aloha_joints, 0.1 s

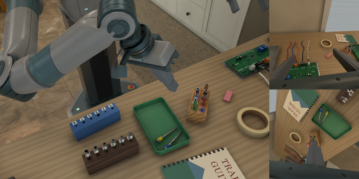R joints 76 22 -49 92 -97 97 -51, 668 -24 194, 11 47 -87, -89 -34 -29, 0. L joints 49 97 -39 143 60 -48 -116, 526 392 234, 82 -18 -54, -9 -98 19, 128. Torso joints 648. Camera 1023 -307 650, -62 30 -72, 48 88 -4
[0.853, 1.697, -0.677, 2.497, 1.044, -0.845, -2.019, 1.00, 1.326, 0.381, -0.855, 1.603, -1.689, 1.690, -0.890, 0.00, 0.648]

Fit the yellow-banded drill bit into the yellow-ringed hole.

[0.853, 1.697, -0.677, 2.497, 1.044, -0.846, -2.019, 1.00, 1.296, 0.394, -0.856, 1.575, -1.684, 1.679, -0.898, 0.17, 0.648]
